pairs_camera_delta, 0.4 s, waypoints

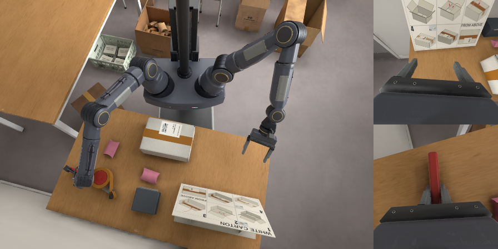R -564 275 1185, -44 11 89, 41 -86 31, 22. L 319 147 1024, -28 87 40, -92 -36 14, 94. Base. Camera 1226, -1 -35 -94

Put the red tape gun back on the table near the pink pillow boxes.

R: position x=+2 y=+1 z=+2 rotation rx=+0.0 ry=+0.5 rz=-0.2 grip=+36 | L: position x=+0 y=+0 z=+0 rotation rx=+0.0 ry=-0.1 rz=+0.0 | base forward=+0 left=+0 turn_left=+0.0
